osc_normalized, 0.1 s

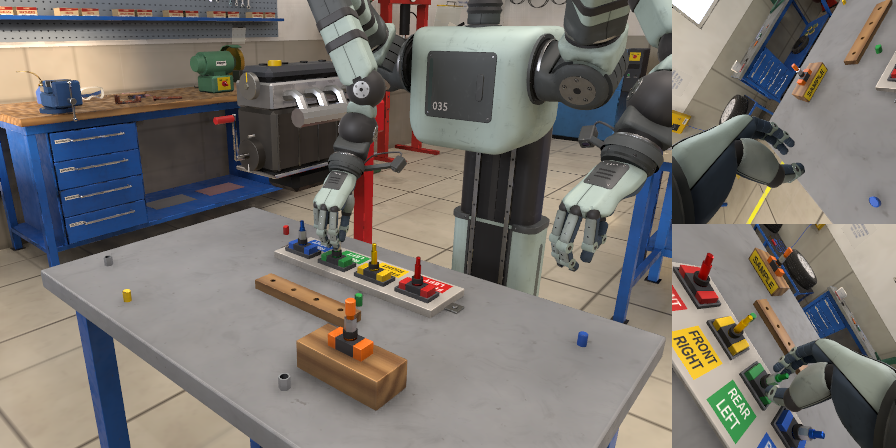R 408 -60 62, -1 -1 -100, 98 20 -1, 19, tips 12 24 104, 20 55 105, 5 55 105, -8 34 55. L 433 348 152, -1 0 -100, -96 26 1, 22, tips 12 -22 105, 20 -56 105, 5 -56 105, -9 -34 55. Base. Camera 1074 538 411, -70 -63 -34, -67 74 0

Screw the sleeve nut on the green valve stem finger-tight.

[0.004, 0.000, 0.003, -0.002, -0.004, 0.230, 0.55, 0.000, 0.000, 0.000, 0.000, 0.000, 0.000, 0.000, 0.000, 0.000, 0.000, 0.000, 0.000, 0.000, 0.000, 0.000, 0.000, 0.000, 0.000, 0.47, 0.000, 0.000, 0.000, 0.000, 0.000, 0.000, 0.000, 0.000, 0.000, 0.000, 0.000, 0.000, 0.000, 0.000, 0.000]
